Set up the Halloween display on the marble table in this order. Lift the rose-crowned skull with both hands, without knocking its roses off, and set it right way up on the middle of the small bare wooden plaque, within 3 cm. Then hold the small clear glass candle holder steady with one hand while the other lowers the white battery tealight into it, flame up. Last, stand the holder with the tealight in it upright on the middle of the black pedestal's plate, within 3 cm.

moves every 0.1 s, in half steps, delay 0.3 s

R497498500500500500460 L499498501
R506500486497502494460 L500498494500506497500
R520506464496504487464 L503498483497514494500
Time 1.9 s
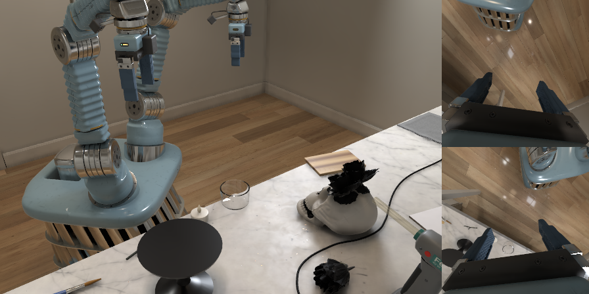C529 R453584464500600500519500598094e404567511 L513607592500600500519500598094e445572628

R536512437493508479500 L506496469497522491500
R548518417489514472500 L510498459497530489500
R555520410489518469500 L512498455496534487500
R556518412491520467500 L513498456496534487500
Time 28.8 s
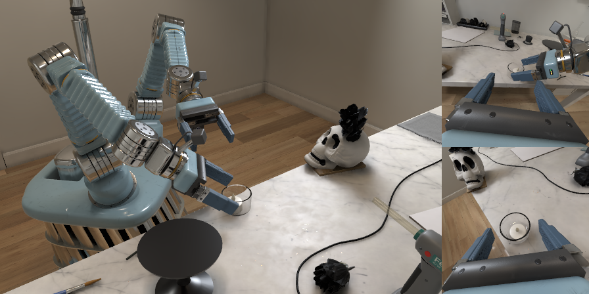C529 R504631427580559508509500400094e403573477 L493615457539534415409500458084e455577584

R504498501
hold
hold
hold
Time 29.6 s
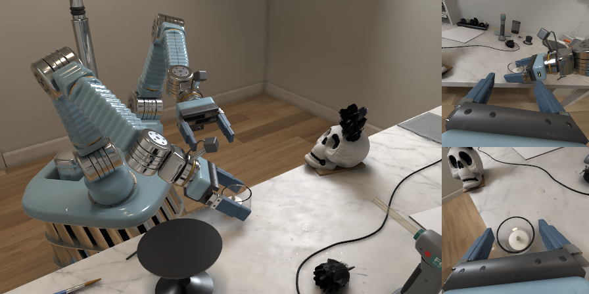C529 R509635428580559508510500401093e405575474 L493614457539534415409500458084e455577584

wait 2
R497488500
R496472499
R494448491500502500500
R489422480500504500500
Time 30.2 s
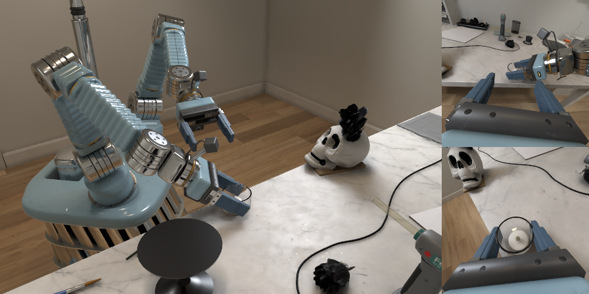C529 R509635428580559508510500401065e405575474 L493614457539534415409500458084e455577584

R484410466500506500500
R478412454499506499500
R475420443499508499500
R471430433501510499500
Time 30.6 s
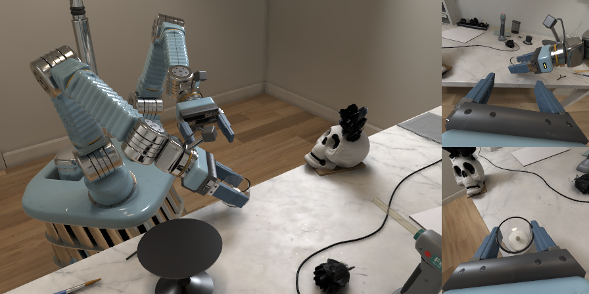C529 R507623424580559507508500400065e404574476 L493614457539534415409500458084e455577584

R467442423500512500500
R466454416499514499500
R463464413499514499500
R462476412499514499500
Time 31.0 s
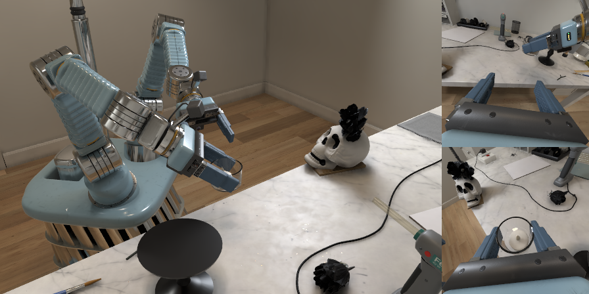C529 R503609413581559503503500400065e405575474 L493614457539534415409500458084e455577584

R462486409500514500500
R462492409500514500500
R464500415499514499500
R468506427499512499500
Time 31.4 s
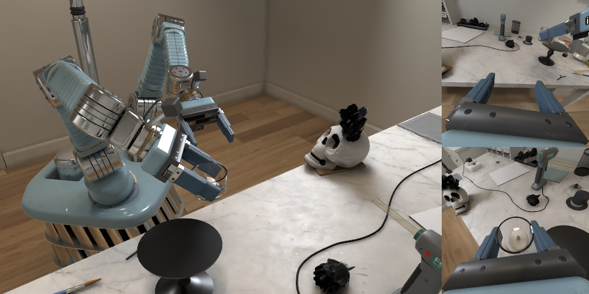C529 R495602395581559494493500400065e408578467 L493614457539534415409500458084e455577584

R474512444499510499500
R481516460499508499500
R489518477
R494520491
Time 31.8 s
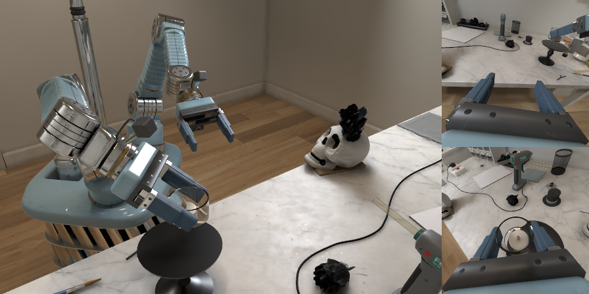C529 R488603376580559487484500401065e412586457 L493614457539534415409500458084e455577584

R497518500
R497510503
R499504504
hold
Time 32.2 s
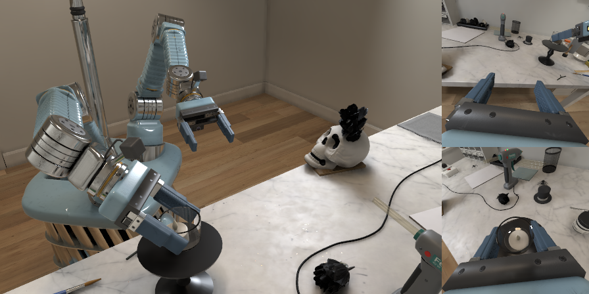C529 R485608370580558484480500402065e412588454 L493614457539534415409500458084e455577584

R500498503
hold
hold
R499498501500500500520
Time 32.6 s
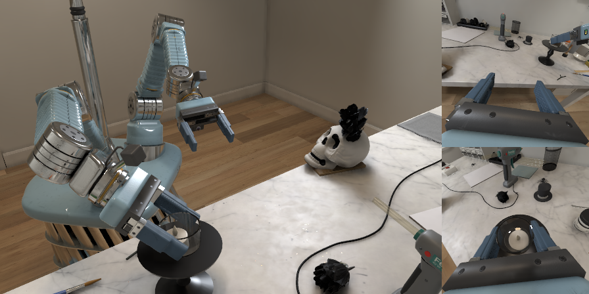C529 R485610370580558484480500402065e412587455 L493614457539534415409500458084e455577584

hold
hold
hold
R493488504
R480478505
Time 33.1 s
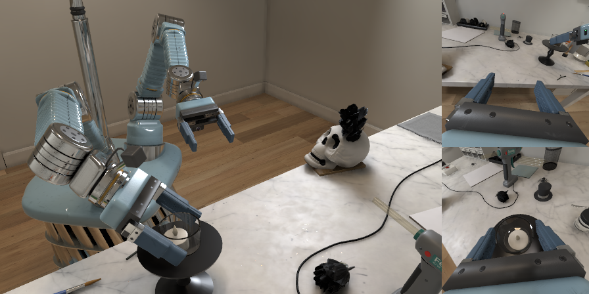C529 R485610370579559484481500402085e412588454 L493615457539534415409500458084e455577584

R465462509
R450448512
R443438513
R443434513
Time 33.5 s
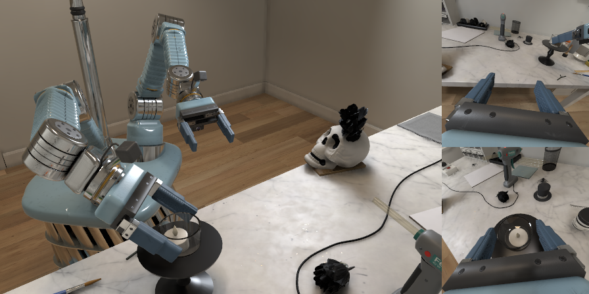C529 R483608371580559484481500402085e411587455 L493614457539534415409500458084e455577584

R450440512
R462452509
R476470507
R490486504
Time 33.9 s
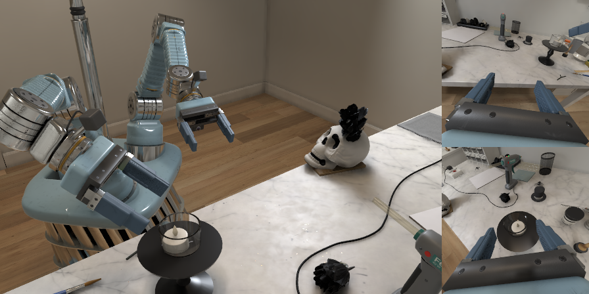C529 R470594373580558484481500402085e408585457 L493614457539534415409500458084e455577584

hold
hold
hold
hold
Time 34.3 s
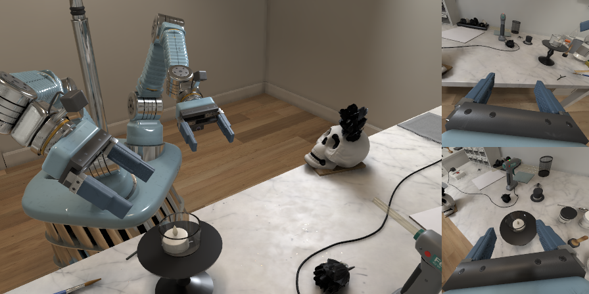C529 R467591374579559484481500402085e407585457 L493614457539534415409500458084e455577584

hold
hold
hold
hold
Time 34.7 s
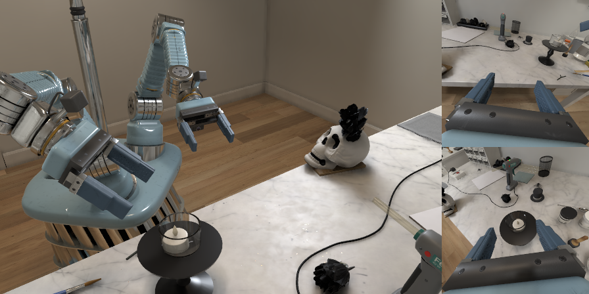C529 R467591374580559484481500402085e407586457 L493614457539534415409500458084e455577584

hold
hold
hold
hold
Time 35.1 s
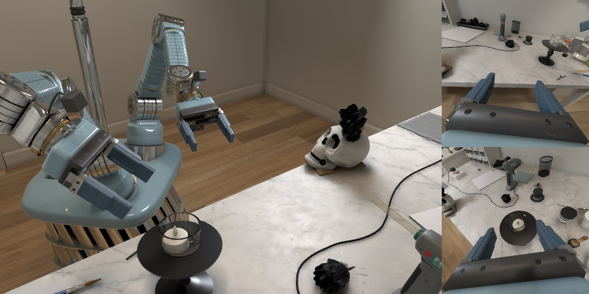C529 R467591374580559484481500402085e407586457 L493614457539534415409500458084e455577584

done
